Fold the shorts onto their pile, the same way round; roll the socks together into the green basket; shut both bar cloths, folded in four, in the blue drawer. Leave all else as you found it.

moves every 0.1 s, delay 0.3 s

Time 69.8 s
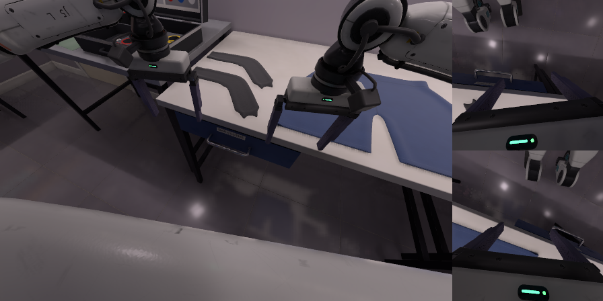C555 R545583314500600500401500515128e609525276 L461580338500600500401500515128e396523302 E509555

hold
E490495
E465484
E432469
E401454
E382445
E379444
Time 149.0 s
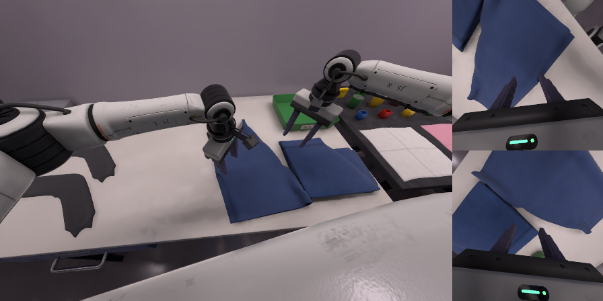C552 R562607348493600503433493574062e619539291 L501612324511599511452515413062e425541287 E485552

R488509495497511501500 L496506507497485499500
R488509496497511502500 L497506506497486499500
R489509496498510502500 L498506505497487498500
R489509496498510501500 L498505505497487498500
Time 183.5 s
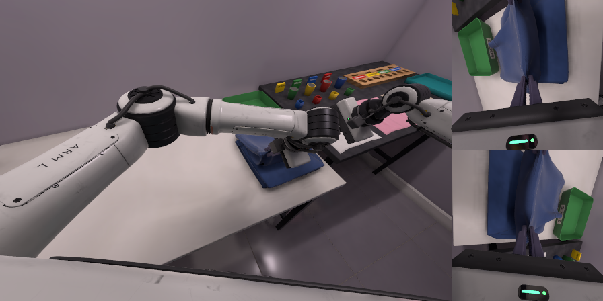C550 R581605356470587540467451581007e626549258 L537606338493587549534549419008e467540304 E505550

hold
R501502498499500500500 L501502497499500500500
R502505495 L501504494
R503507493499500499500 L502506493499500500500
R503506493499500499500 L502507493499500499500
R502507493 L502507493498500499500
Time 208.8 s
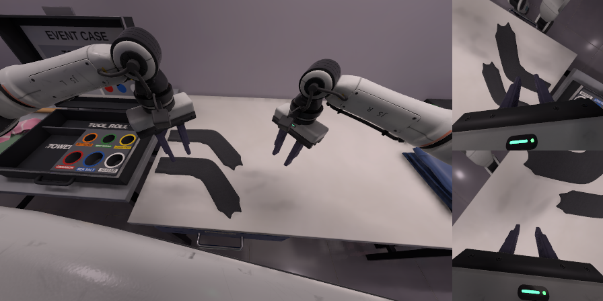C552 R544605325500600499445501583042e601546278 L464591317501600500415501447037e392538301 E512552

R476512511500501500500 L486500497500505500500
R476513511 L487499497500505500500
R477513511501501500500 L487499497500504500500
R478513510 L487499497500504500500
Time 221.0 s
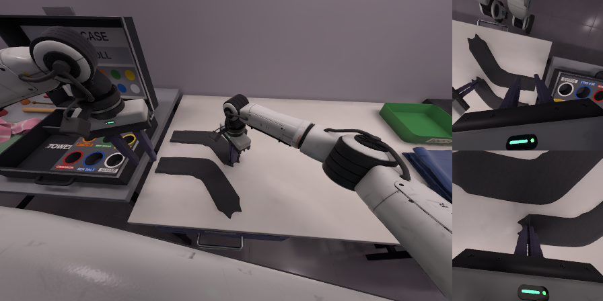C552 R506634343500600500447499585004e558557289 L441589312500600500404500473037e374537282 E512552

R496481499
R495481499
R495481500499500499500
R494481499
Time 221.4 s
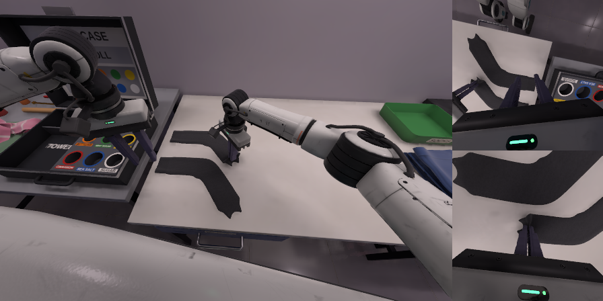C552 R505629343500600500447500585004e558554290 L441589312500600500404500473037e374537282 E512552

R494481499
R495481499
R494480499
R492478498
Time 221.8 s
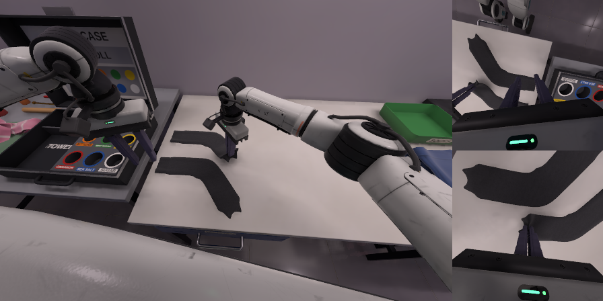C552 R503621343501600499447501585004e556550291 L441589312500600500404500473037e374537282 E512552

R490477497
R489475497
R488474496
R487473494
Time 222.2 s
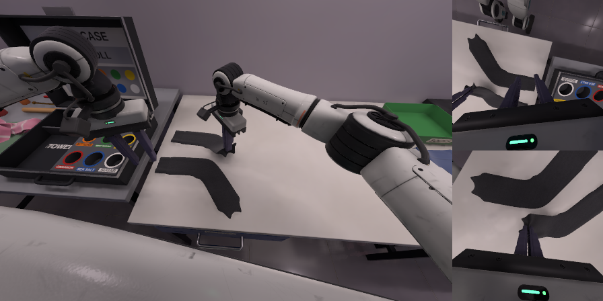C552 R500612342501600499447501585004e555546292 L441589312500600500404500473037e374537282 E512552

R486473493
R486473493
R487475492
R488479490
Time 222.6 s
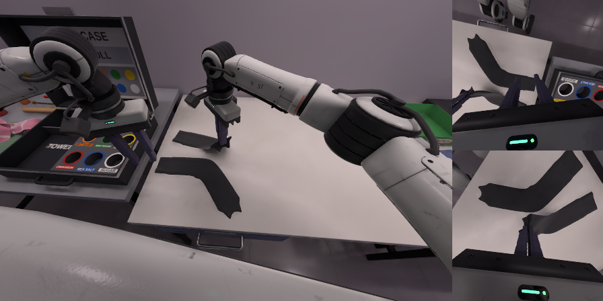C552 R495600340501600499447501585004e551539292 L441589312500600500404500473037e374537282 E512552

R490482489
R493487489e500488500
R495494488
R499501485
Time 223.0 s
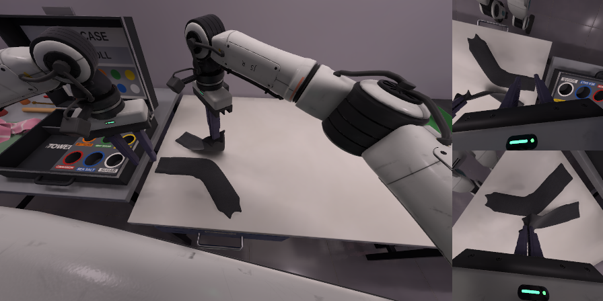C552 R488588336501600500447501585004e547533292 L441589312500600500404500473037e374537282 E512552

R501508481
R503514479
R504519477
R504521477
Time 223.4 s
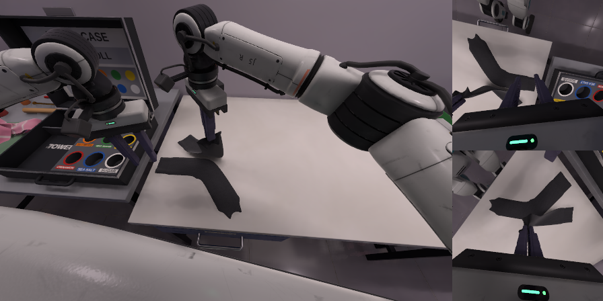C552 R487587330501600500447501585004e551532292 L441590312500600500404500473037e374537282 E512552

R505522479
R505521482
R505520484
R505520486
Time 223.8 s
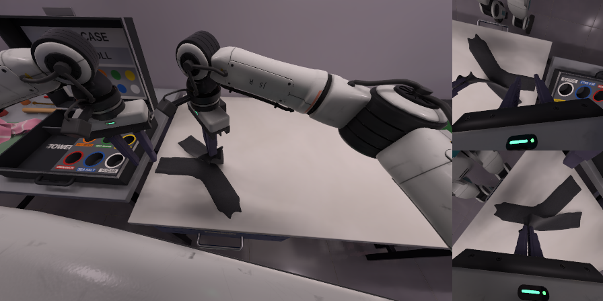C552 R488594321500600500447500585004e556537292 L441590312500600500404500473037e374537281 E512552

R506521488
R506521489
R506522490
R506521490
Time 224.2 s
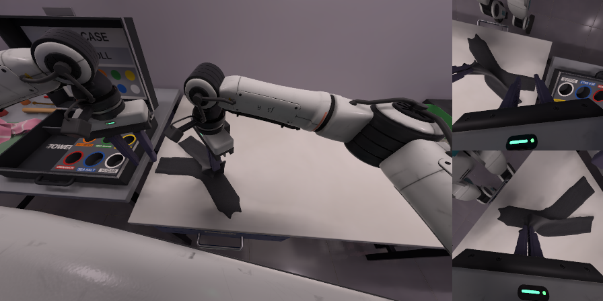C552 R491605313501600500447501585004e563544292 L441590312500600500404500473037e374537281 E512552

R506520490
R506519491
R506519491
R507517490
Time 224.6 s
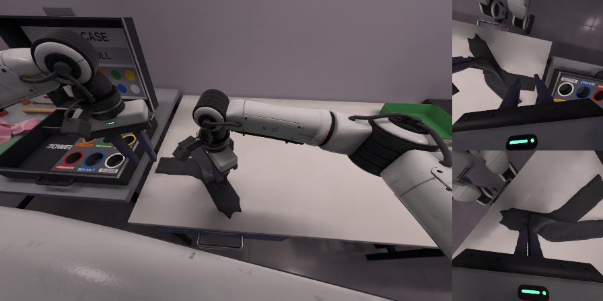C552 R493613309501600499447501585004e565548291 L441590312500600500404500473037e374537281 E512552

R506516489
R506515489
R507514489
R507514489
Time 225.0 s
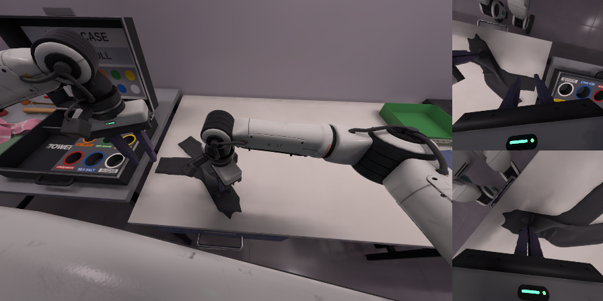C552 R496621305501600499447501585004e569552289 L441590312500600500404500473037e374537281 E512552

R507513489
R507513488
R507512489
R504507494
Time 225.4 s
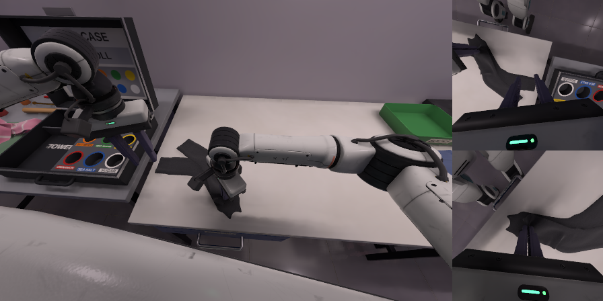C552 R499628299500600500447501585004e573557287 L441590312500600500404500473037e374537281 E512552

hold
hold
R501501500500500500540
hold
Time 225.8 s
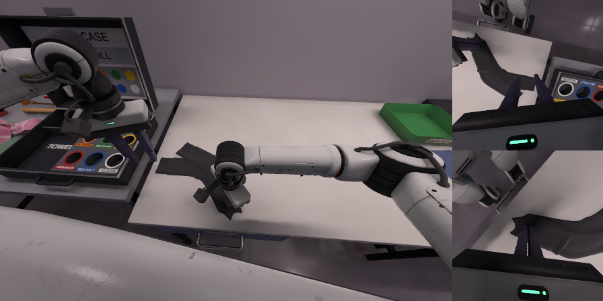C552 R501632296500600500447501585004e575558286 L441590312500600500404500473037e374537282 E512552

hold
hold
hold
hold
hold
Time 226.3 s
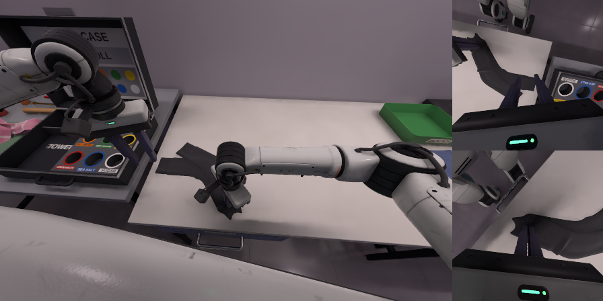C552 R501633296500600500447501585021e575558286 L441590312500600500404500473037e374537282 E512552

hold
R500501500
R500502500
R500503500
hold
R500502500
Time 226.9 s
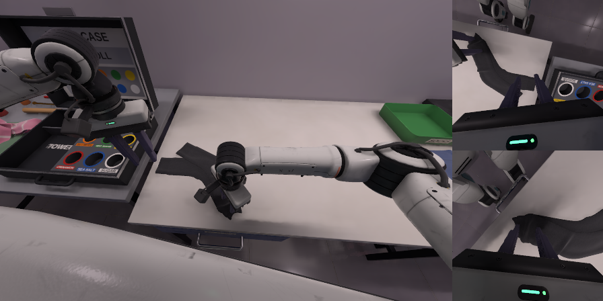C552 R502633296500600500447501585044e575559286 L441590312500600500404500473037e374537282 E512552

hold
hold
R500501500
hold
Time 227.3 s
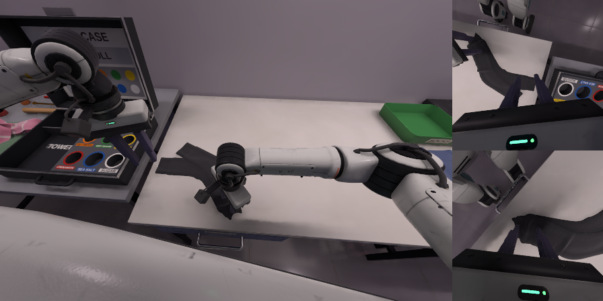C552 R501634296500600500447501585044e575559286 L441590312500600500404500473037e374537282 E512552

hold
R500501500500500500490
R500501500500500500490
R500502500500500500490
R500502500500500500490
R500501500500500500496
hold
R500502499
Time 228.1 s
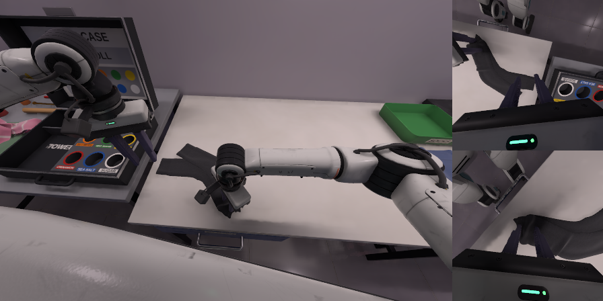C552 R501634296500600500447500585034e575559286 L441590312500600500404500473037e374537282 E512552

hold
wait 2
R501502500499500500490
R501502500499500500490
R500502499500500500490
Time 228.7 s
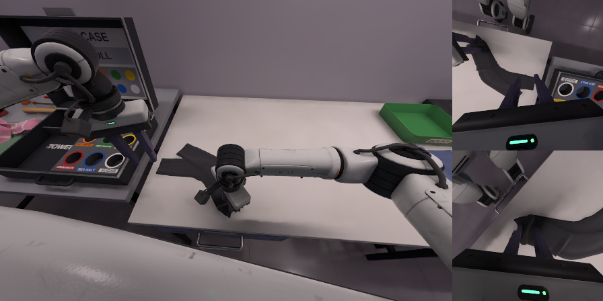C552 R501634296500600500447500585030e575559286 L441590312500600500404500473037e374537282 E512552

hold
R501501499499500500490
hold
R500502500
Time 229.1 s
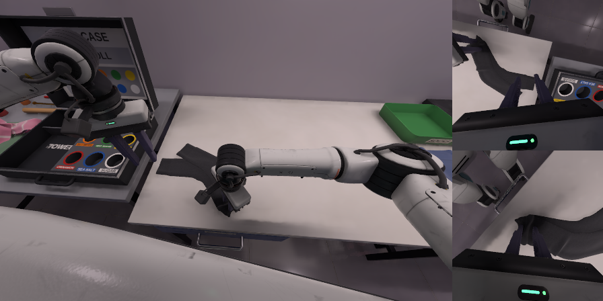C552 R501634296500600501447499585020e576559286 L441590312500600500404500473037e374537282 E512552

R500502500
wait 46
R500503500500500500492
R500502500500500500492
R501502500500500500492
hold
hold
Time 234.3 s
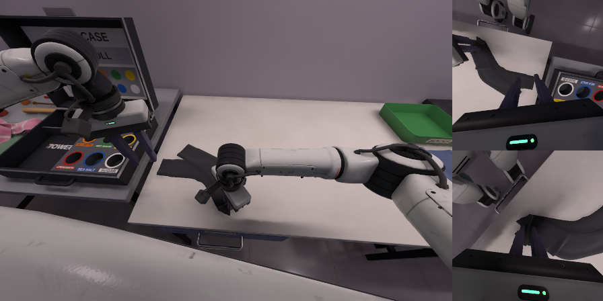C552 R501634296500600500447500585016e576559286 L441590312500600500404500473037e374537282 E512552

hold
hold
hold
hold
hold
R500503499
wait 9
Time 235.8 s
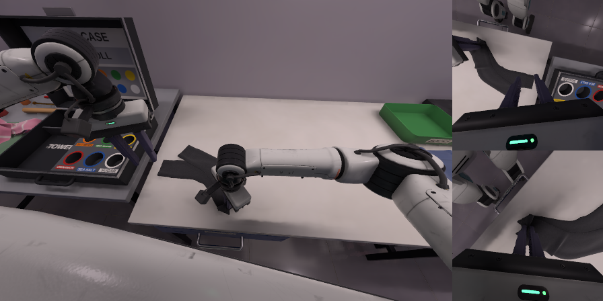C552 R501634296500600500447500585007e576559286 L441590312500600500404500473037e374537282 E512552

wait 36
R499494502
R498485505
R498480506
R498480506
R497480507500500499500
R498480507
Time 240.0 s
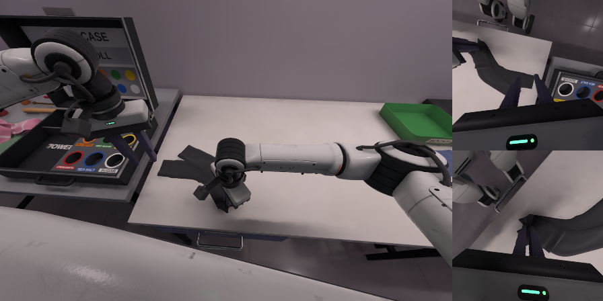C552 R501629297500600500447500585007e575556287 L441590312500600500404500473037e374537281 E512552

R498479508
R499479507
R498478508
R499478508
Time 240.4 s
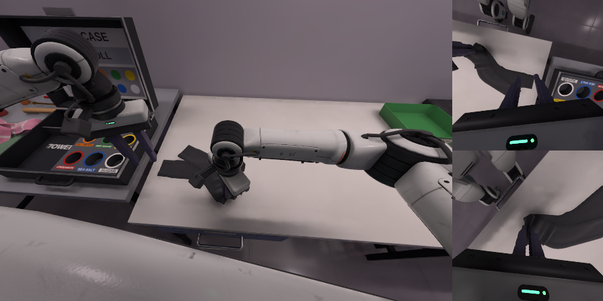C552 R500620301501600500447501585007e574551289 L441590312500600500404500473037e374537282 E512552

R500477509
R500477509501500501500
R500476510503501502500
R501476511505501503500
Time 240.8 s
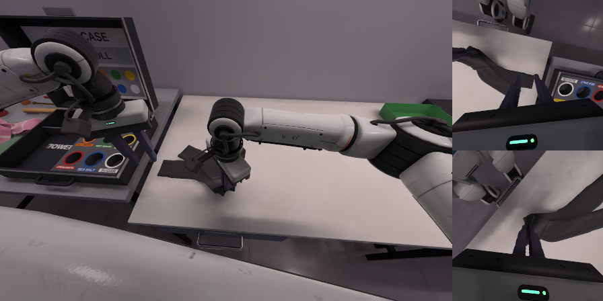C552 R499611304500600500447500585007e573547290 L441590312500600500404500473037e374537282 E512552

R501476511506501503500
R501475512506501503500
R501474513506501503500
R502474513506501503500
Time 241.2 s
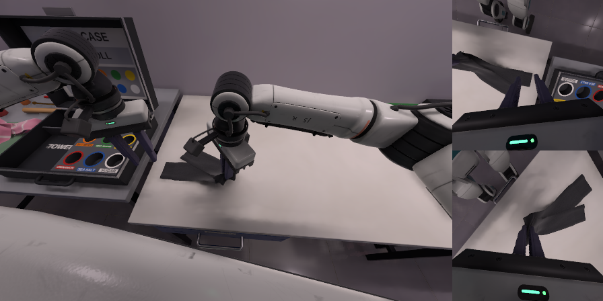C552 R500599309496600506448493585007e575541290 L441590312500600500404500473037e374537282 E512552

R502474513506501503500
R502473514506501504500
R502474514506501504500
R502473515506501504500
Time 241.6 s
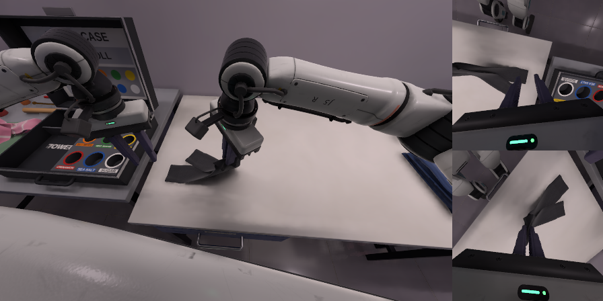C552 R500589314492599515450484585007e577536290 L441590312500600500404500473037e374537282 E512552

R501473515506501503500
R502473516507501503500
R502474516507501504500
R503474516506501504500
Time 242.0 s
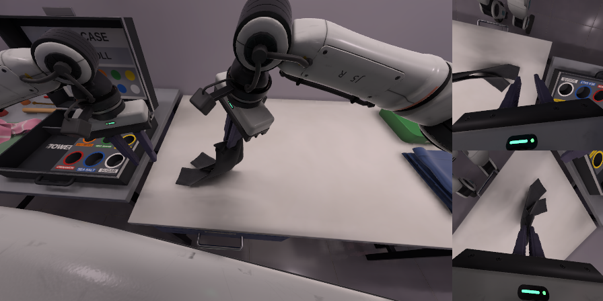C552 R501575321487596525453472583007e581530289 L441590312500600500404500473037e374537281 E512552

R503475516506501503500
R502475516506501503500
R503475516506501503500
R503476516506501503500
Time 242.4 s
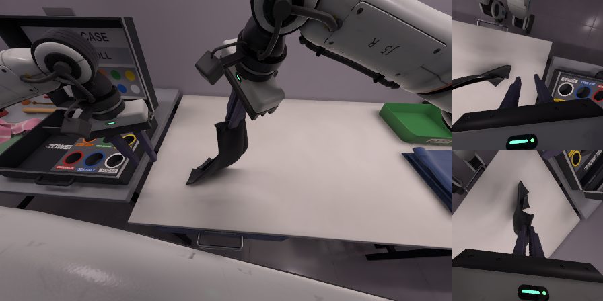C552 R502564328482592534456461581007e583525287 L441590312500600500404500473037e374537281 E512552

R504477515506500503495
R504478515505500503500
R505478515505500503500
R506478515505500503500e503498498
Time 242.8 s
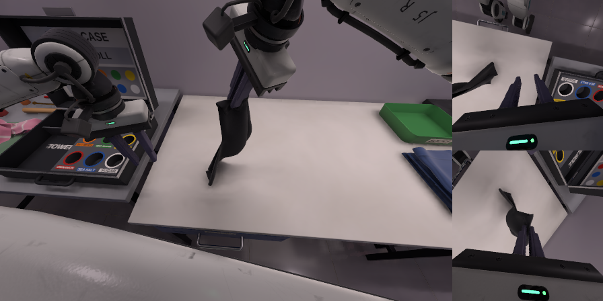C552 R503554334479589541458454578007e585522286 L441590312500600500404500473037e374537281 E512552

R506479515505500503500
R506480515505500502500
R506480515506500502500
R506481514505500503500
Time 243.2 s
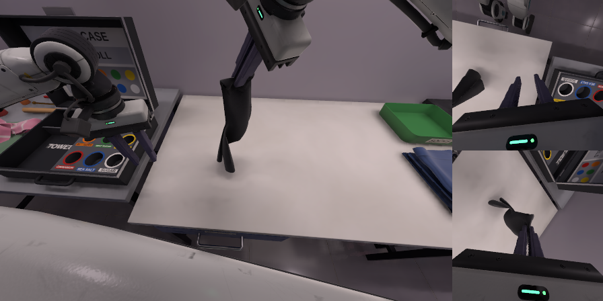C552 R506543342474584548460446574005e586519285 L441589312500600500404500473037e374537282 E512552

R507482514505500503500
R507483514505500502500
R507483514505500502500
R507484513504500502500
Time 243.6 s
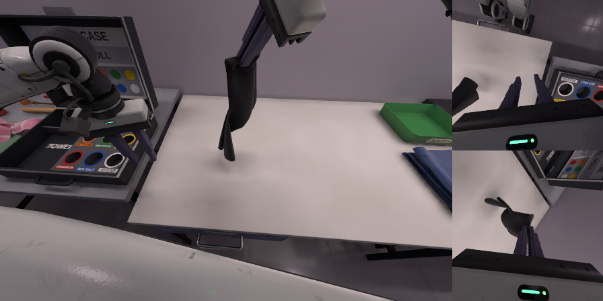C552 R508536347472580553462440571005e587518284 L441589312500600500404500473037e374537282 E512552

R507484513504500503500
R506484513505500503500
R507484514505501502500
R506485513504500502500
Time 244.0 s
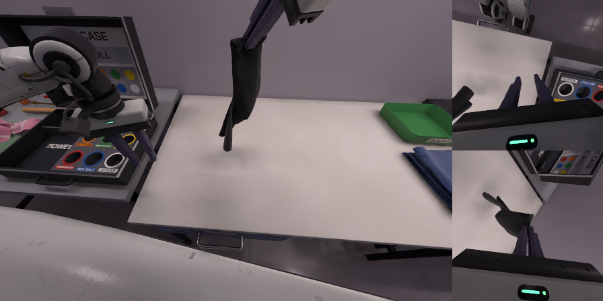C552 R512528353469576558464435567005e589516284 L441589312500600500404500473037e374537282 E512552

R504491507
hold
R500500500501501500500
hold
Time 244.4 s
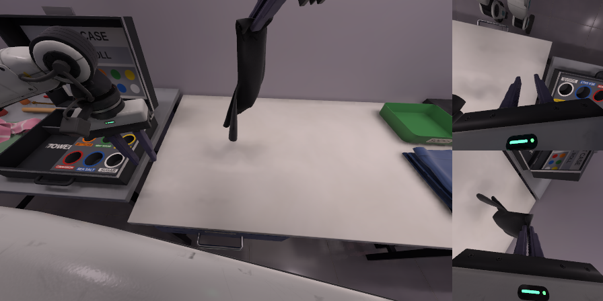C552 R514522359467571562466430563005e589515283 L441589312500600500404500473037e374537282 E512552

hold
E500499
E500484
E500458
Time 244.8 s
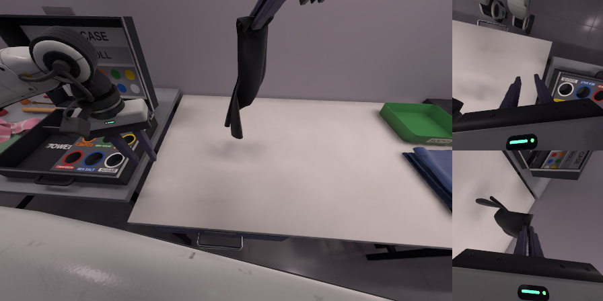C552 R514522359467571562467430563005e590515283 L441589312500600500404500473037e374537282 E512552

E500431
E500420
E500431
hold
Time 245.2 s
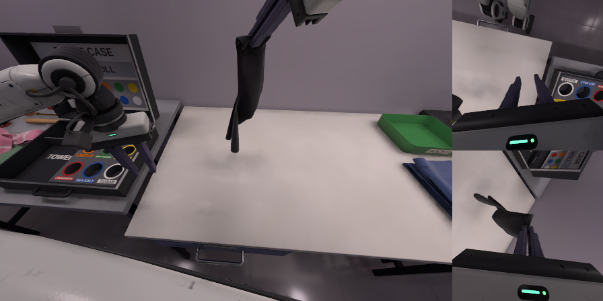C546 R514524357467571562467430563005e590517281 L441591311500600500404500473037e374538280 E512546

hold
hold
hold
hold
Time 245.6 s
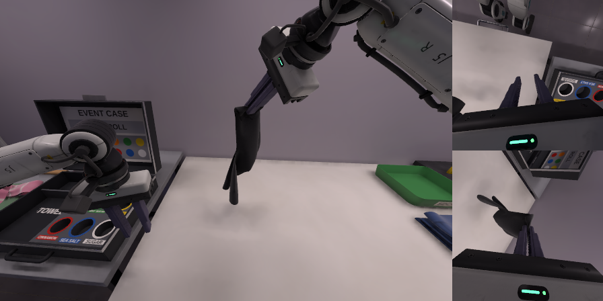C531 R515529355467571562467430563005e590523279 L441597308500600500404500473037e374544278 E512531

hold
hold
hold
L501500501501501500500
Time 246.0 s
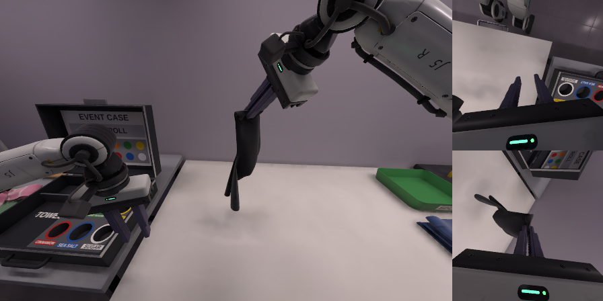C530 R515530355467571562467430563005e590523279 L441597308500600500404500473037e374544278 E512530

L504501505502501499500
L509501510504501496500
L514501517507503493500e499496498
L519500524510504491500e498495497
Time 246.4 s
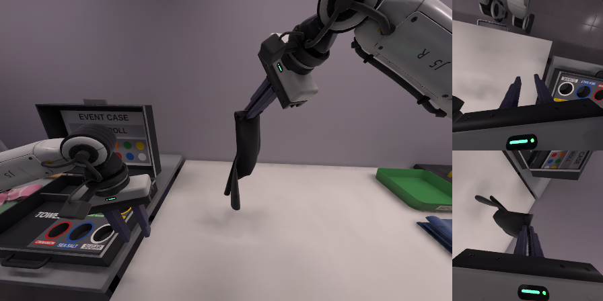C530 R515530355467571562467430563005e590523279 L442597309500600501404501474037e374544278 E512530

L523497530513505490500e497497497
L527494536516507488500e498499497
L530489540519508487500e496500495
L532483542522510486500e497499495
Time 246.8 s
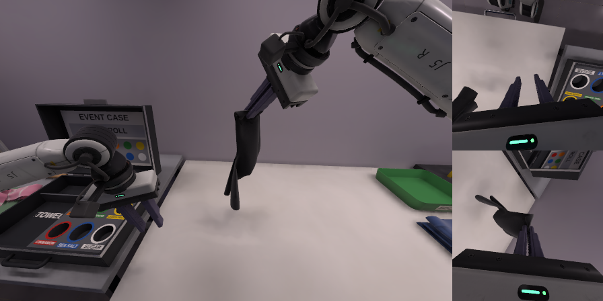C530 R515530355467571562467430563005e590523279 L450597319514598515403516481037e374543277 E512530

L533476543525512486500e496498494
L533469542527513487500e496499494
L532463537529514488500e496499494
L531458531530515489500e496499494
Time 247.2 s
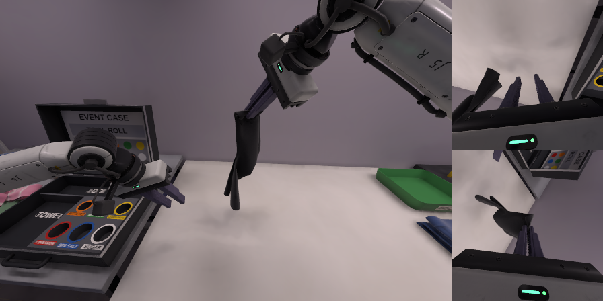C530 R515530355467571562467430563005e590523279 L462592335533587537407536500037e373543277 E512530

L530455523530516490500e496499494
L528453514530516491500e497499494
L526453506530516492500e496499495
L523457498528516494500e497500495
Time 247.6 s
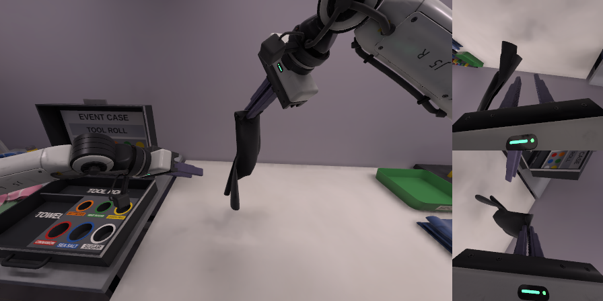C530 R515530355467571562467430563005e590523279 L476575350556558558418542537037e372542275 E512530

L519461492526515495500e497500495
L516466488524513495500e498500496
L513471486521512496500
L510478485517510497500
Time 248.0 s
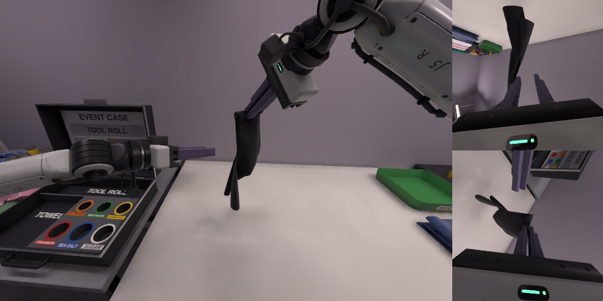C530 R515530355467571562467430563005e590523279 L488554351577522559437523574037e371542273 E512530

L507483487513508498500
L505488489509506498500
L503492494506504499500
hold
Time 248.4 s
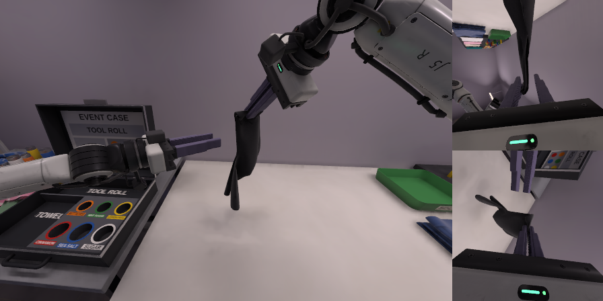C530 R515530355467571562467430563005e590523279 L492545345586505551449506586037e370542272 E512530

hold
hold
L500500499
hold
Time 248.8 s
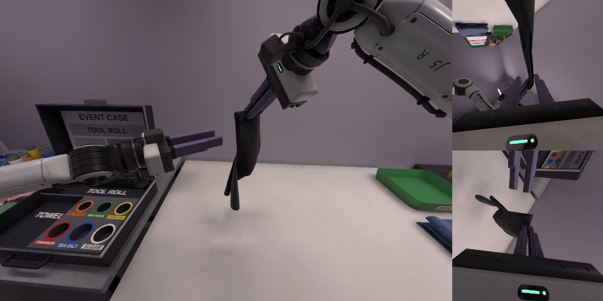C530 R515530355467571562467430563005e590523279 L493542343588500547453500588037e370541271 E512530

R497502498 L500500500
R494504496
R493505495500499500500
R493505494
R492505494
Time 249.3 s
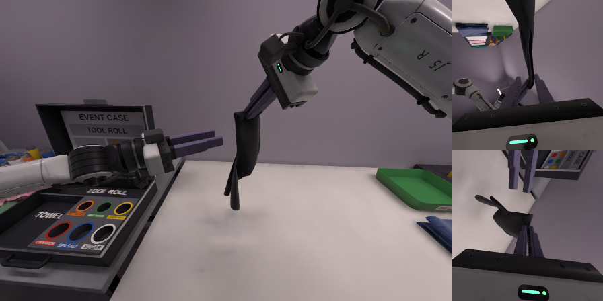C530 R514530354467571562467430563005e589523279 L493542343588500547453500588037e370541271 E512530

R491505494
R490504494
R490503493
R490502493
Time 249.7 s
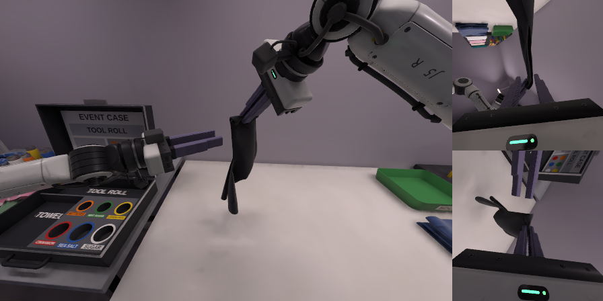C530 R510533352467571562466430563005e589524279 L493542343588500547453500588037e370541271 E512530

R489501493500500501500
R488501493
R488501493
R488501493
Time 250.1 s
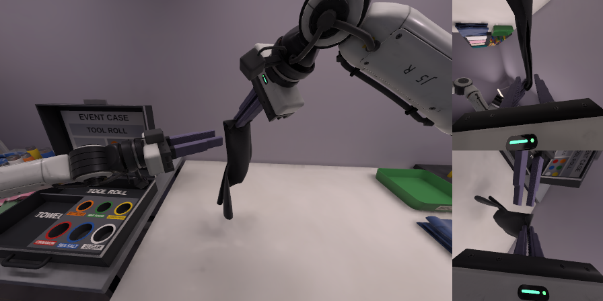C530 R507534349467571562466430563005e588524280 L493542343588500547453500588037e370541271 E512530

R488501493
R488500493
R488500493
R488501493
